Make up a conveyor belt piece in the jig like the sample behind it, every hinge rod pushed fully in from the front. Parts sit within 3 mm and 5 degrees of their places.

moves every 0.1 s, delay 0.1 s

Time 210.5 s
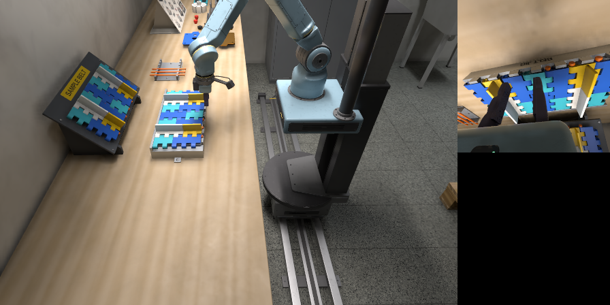C543 R473661493500600500502500400039e525560535

R478500560
R478500560
R479500560e494503532
R479500561
R479500560
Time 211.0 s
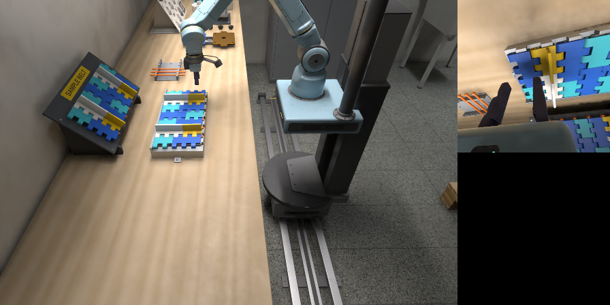C543 R461661526500600500502499400039e522561552

R478500560
R478501561
R478500561
R479500559
R479500559
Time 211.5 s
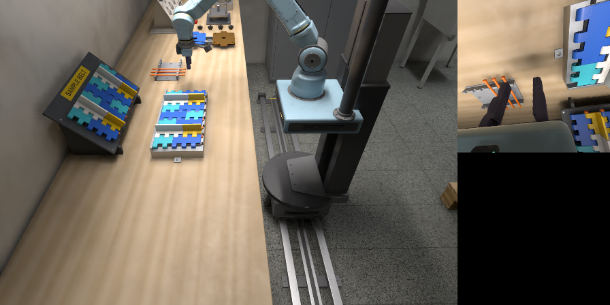C543 R450660559500600499502499400039e518566567

R478502561
R479507559
R483521547
R488533534
R493532517
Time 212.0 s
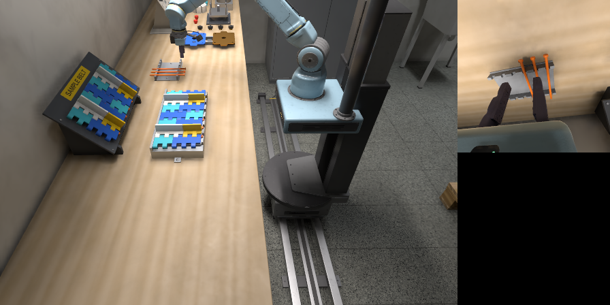C543 R439667588501600499502499400039e510579580

R497525506e492514509
R500513500
hold
hold
hold
